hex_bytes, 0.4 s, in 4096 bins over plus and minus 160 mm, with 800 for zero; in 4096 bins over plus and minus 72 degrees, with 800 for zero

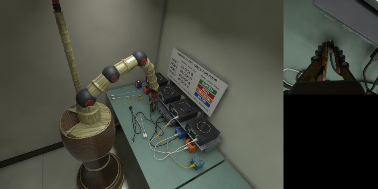R 192 1121 1065, 3 100 4, 85 0 -52, 15. Base. Camera 1164, 4 65 76, 100 -7 0

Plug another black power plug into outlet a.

8288738107DC7FDAE9FFC800800800
